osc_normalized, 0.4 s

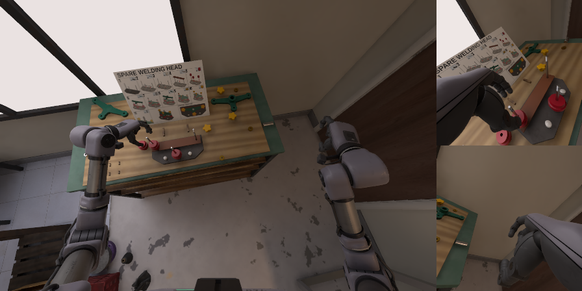R 469 -379 311, 34 -7 -94, 92 -18 34, 31, tips 15 15 109, 24 78 110, 5 43 74, -11 40 66, -27 38 59. L 512 330 192, -6 -22 -97, -95 32 -1, 52, tips 15 -13 124, 24 -80 125, 5 -81 126, -11 -40 65, -27 -38 59. Base. Head 0 69. Camera 216 0 854, 36 0 -93, 0 -100 0

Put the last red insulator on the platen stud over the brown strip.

[0.000, 0.000, 0.000, 0.000, 0.000, 0.000, 0.36, 0.000, 0.000, 0.000, 0.000, 0.000, 0.000, 0.000, 0.000, 0.000, 0.000, 0.000, 0.000, 0.000, 0.000, 0.000, 0.131, 0.435, -0.272, -0.019, 0.020, -0.005, -0.10, 0.000, 0.000, 0.000, 0.000, 0.000, 0.000, 0.000, 0.000, 0.000, 0.000, 0.000, 0.000, 0.000, 0.000, 0.000, 0.000, 0.000, 0.000, 0.000, 0.000]
